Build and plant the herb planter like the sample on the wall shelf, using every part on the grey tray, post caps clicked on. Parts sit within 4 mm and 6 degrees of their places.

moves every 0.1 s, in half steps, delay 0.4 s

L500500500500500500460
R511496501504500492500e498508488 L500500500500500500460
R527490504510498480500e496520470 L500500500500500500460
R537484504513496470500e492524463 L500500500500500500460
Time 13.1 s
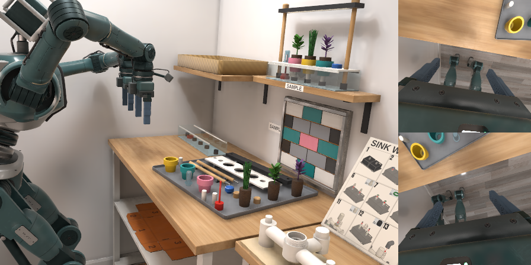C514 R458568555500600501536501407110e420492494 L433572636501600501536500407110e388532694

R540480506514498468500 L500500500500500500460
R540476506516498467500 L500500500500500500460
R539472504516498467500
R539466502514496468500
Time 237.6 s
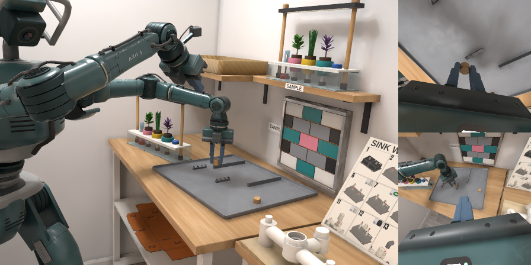C514 R504534507545562564582500442000e434528420 L524610582500600500598500481023e456546610

R500486500e500486500 L502486499e500484500
R500470500e500470500 L500470500e500466500
R500456500e500458500 L499456498e500456500
R500448500e501452502 L499448498e498454501
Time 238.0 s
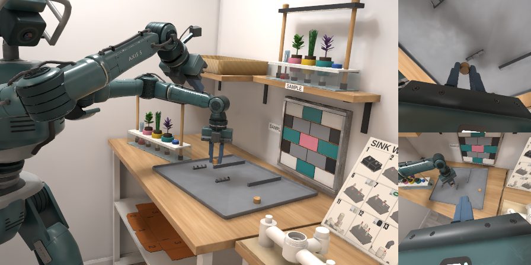C514 R504533507545562564582500442000e434528420 L524610583500600500598500481023e455546611

R500444500e499448504 L500444500e498452501
R500454500e499456503 L501454502e498458501
R498464501e500464500 L500464500e500466500
R501468502e502466499 L500468500e500466500
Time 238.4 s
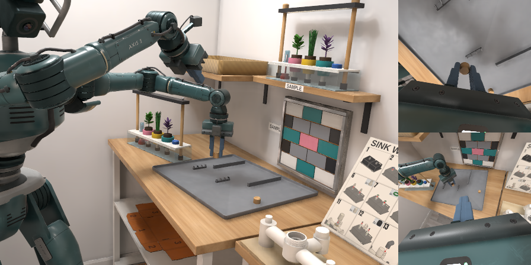C514 R504526507545562564582500442000e434523420 L524603583500600500598500481023e455540611

R500460500e500460500 L500460500e500458500
R500460500e500462500 L500462500e500460500
R500464500e499462498 L500464500e500462500
R500474500e501466496 L498476501e500462500
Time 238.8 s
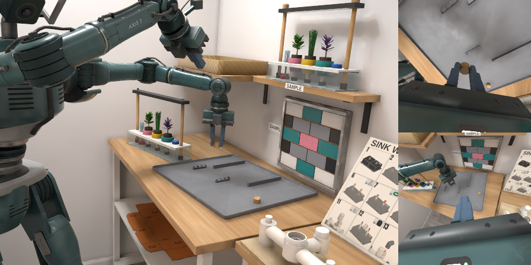C514 R504516507545562564582500442000e433513420 L524593583500600500598500481023e455531611

R500488500 L500486500e500476500
hold
hold
hold
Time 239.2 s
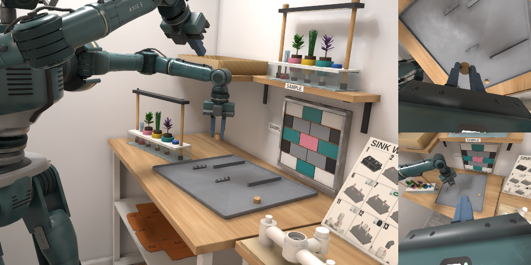C514 R504508507545562564582500442000e434505420 L524585583500600500598500481023e455523611

hold
L494488513
L486476528
L477462546
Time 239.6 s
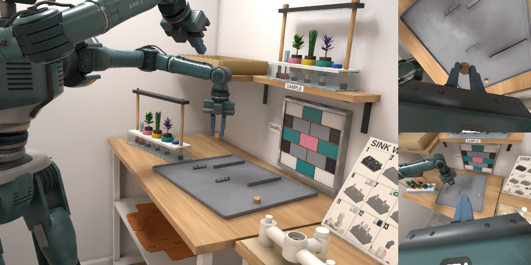C514 R504508507545562564582500442000e434503420 L524584583500600500598500481023e455520611

L471452558500502500500
L465448571500506500500
L461448579500506500500
L458452582500506500500
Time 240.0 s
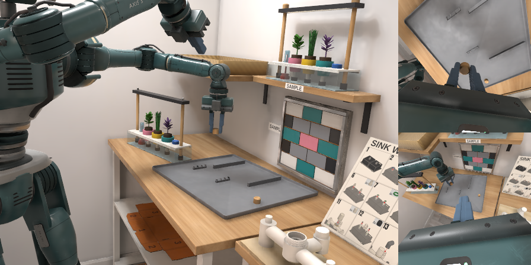C514 R504508507545562564582500442000e434502420 L521580589500600500598500481023e451519614

L457456584501506502500
L457460586501506502500
L457460586500506500500
L456462589502506499500
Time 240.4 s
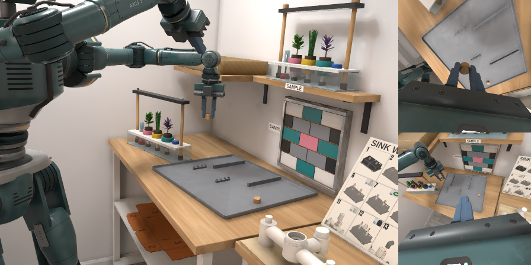C514 R504508507545562564582500442000e434502420 L514570602501600500598499478023e443518618

L456464589502508499500e464504512
L456466589501508502500e469506508
L457468586501506502500e477504506
L460476577502506499500
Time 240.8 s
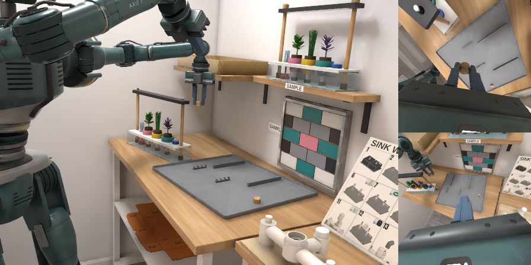C514 R504508507545562564582500442000e434502420 L503560623501600500596499473023e429518623

L467484566502506499500
L479502545
L489518525500502500500
L495516510
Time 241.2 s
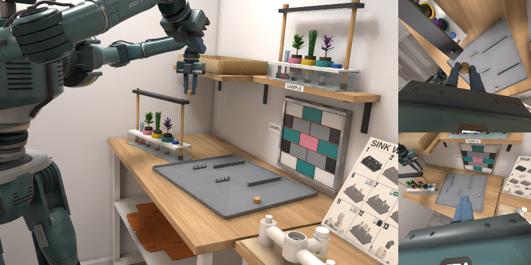C514 R504508507545562564582500442000e434502420 L495555639500600500595500468023e425519624

hold
hold
hold
hold
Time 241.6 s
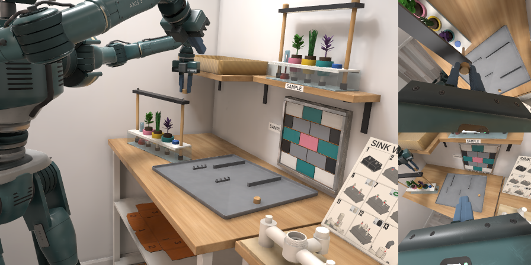C514 R504508507545562564582500442000e434502420 L491556647500600500594500466023e422519624

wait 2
L496508489
L491516480
L492516484
L495510491
L499512496
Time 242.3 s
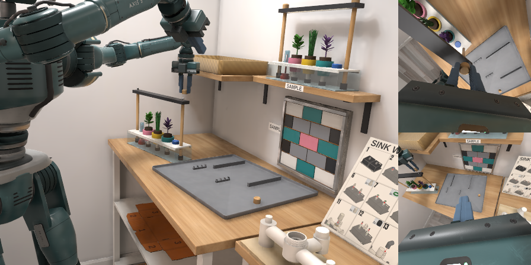C514 R504508507545562564582500442000e434502420 L491556647501600500594500466023e421519625

L500514500
hold
hold
hold
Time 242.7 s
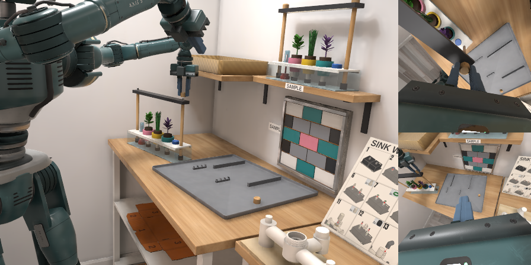C514 R504508507545562564582500442000e434502420 L489559644501600500594500466023e418519625

L501498502
L501488502
L504484511
L507486521
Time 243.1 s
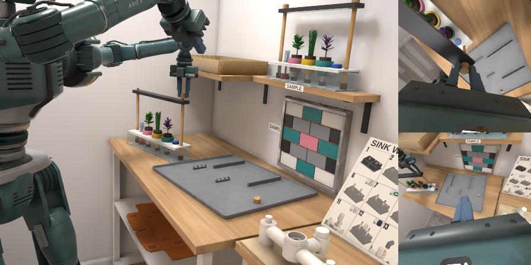C514 R504508507545562564582500442000e434502420 L489560644501600500594499466023e418519625

L506494517
hold
hold
hold
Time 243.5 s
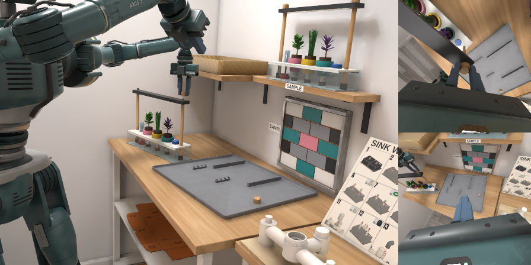C514 R504508507545562564582500442000e434502420 L490558646501600500594499466023e419519625

hold
hold
hold
L497502491
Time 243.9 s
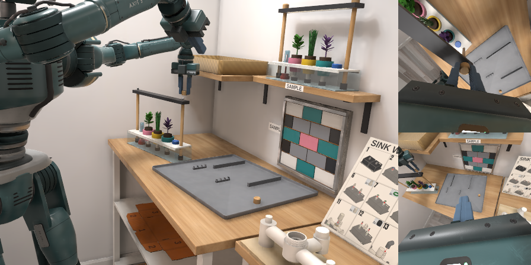C514 R504508507545562564582500442000e434502420 L490557647501600500594500466023e421518625

L492506484
L494508487
L496510493
L499512496
L499514498
L500510500
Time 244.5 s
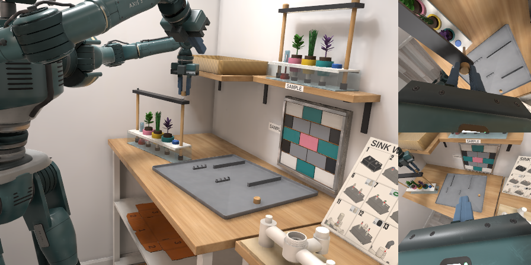C514 R504508507545562564582500442000e434502420 L489558646501600500594500466023e419519625

hold
hold
hold
L500504500
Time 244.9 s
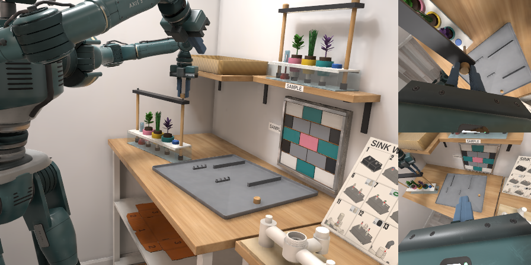C514 R504508507545562564582500442000e434502420 L489560645500600500594500466023e418519625

L500508500500500500510
L500506500500500500508
L500502500
hold
L500498500
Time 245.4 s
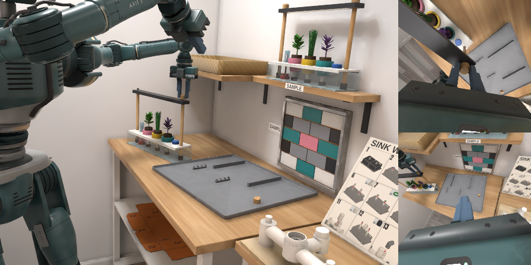C514 R504508507545562564582500442000e434502420 L489561645501600500594499466023e418519625

L500488500
L500476500
L500478500
L500486500
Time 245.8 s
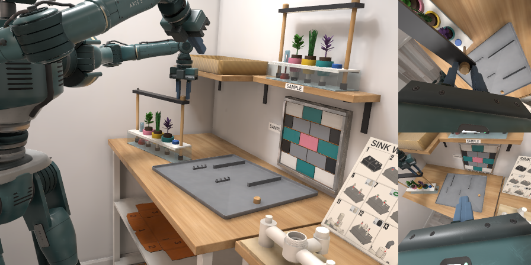C514 R504508507545562564582500442000e434502420 L489562645501600500594499466031e418519625

L500494500
hold
hold
L500500500500500500476
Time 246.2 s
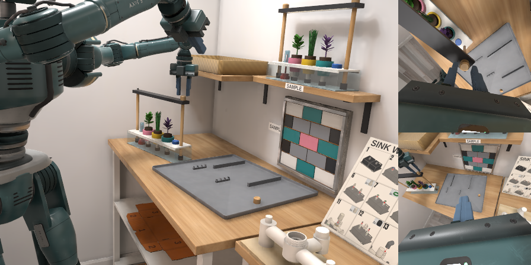C514 R504508507545562564582500442000e434502420 L489558645501600500594499466031e418519625

hold
hold
hold
hold
hold
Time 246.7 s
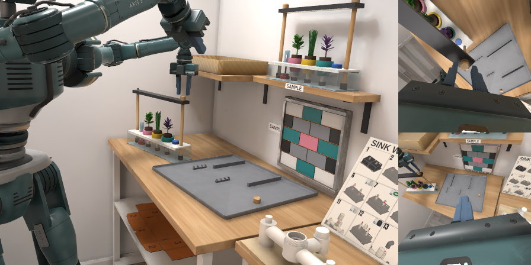C514 R504508507545562564582500442000e434502420 L489557645501600500594500466029e418518625

Le504506501
L500504500
L500508500
L500514500
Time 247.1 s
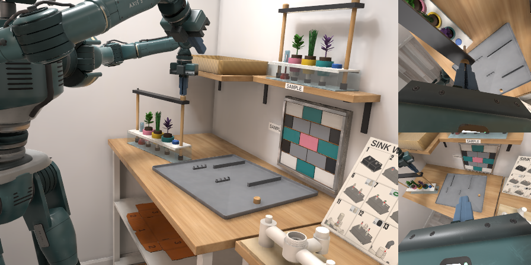C514 R504508507545562564582500442000e434502420 L489557645501600500594500466004e418518625

L500516500
L501520502
L501524504
L499524504
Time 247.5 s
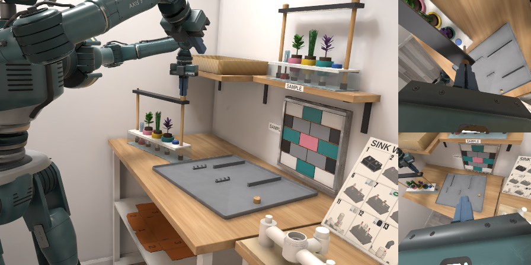C514 R504507507545562564582500442000e434503420 L489558644501600500594499466004e418519625

hold
hold
hold
L499504504
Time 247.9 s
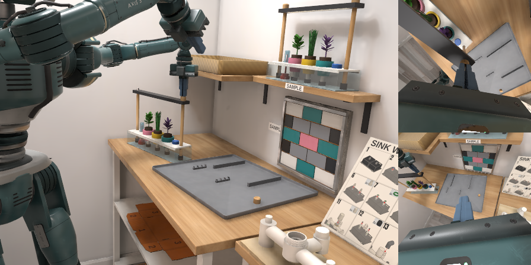C514 R504507506545562564582500442000e434503420 L489559644502600500594499466004e418519625

L503486501501500502535
L514468480502504499500
L525464456503506497500e518486498
L540488432505510496500e522486497
L552518421504512494500
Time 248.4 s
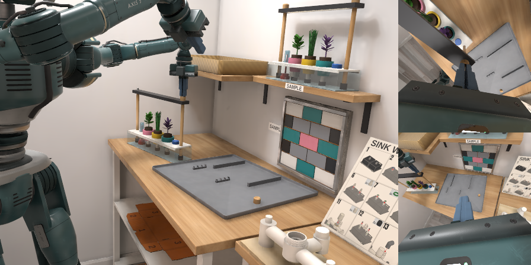C514 R504508506545562564582500442000e434503420 L489559644501600500594499466004e418519625

L554538416504514494500
L552542417504514494500
L550546418506512494500
L551548420506512494500
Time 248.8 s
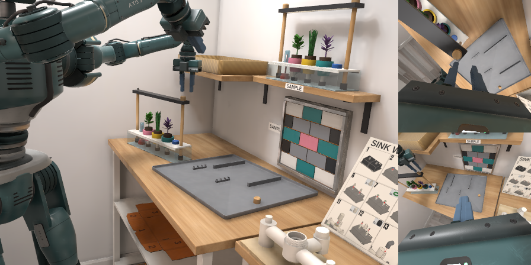C514 R504507507545562564582500442000e434502420 L494553636503600502592498462034e421517625

L552550421504512494500
L550552424504512494500
L550552424504512494500
L550554424505510496500
